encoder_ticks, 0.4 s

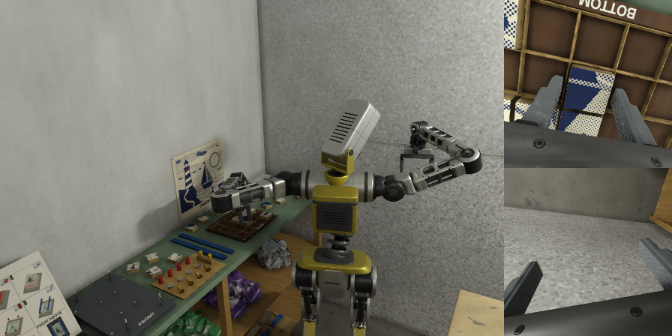R joints -4 112 29 116 -59 101 -144, 313 -344 235, 0 0 -100, 0 100 0, 110. L joints 92 136 -97 136 -86 90 -110, 125 433 31, -6 -15 -99, -94 34 1, 56. Torso joints 328. Base. Camera -1494 -64 920, 90 25 -35, 25 -97 -6
2004,3320,2379,3373,1377,3193,409,110,3089,3595,949,3593,1066,3076,798,56,328,0,0,2048

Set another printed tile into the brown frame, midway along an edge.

2004,3321,2379,3373,1377,3193,408,110,3086,3578,1020,3602,1114,3114,828,56,328,0,0,2048
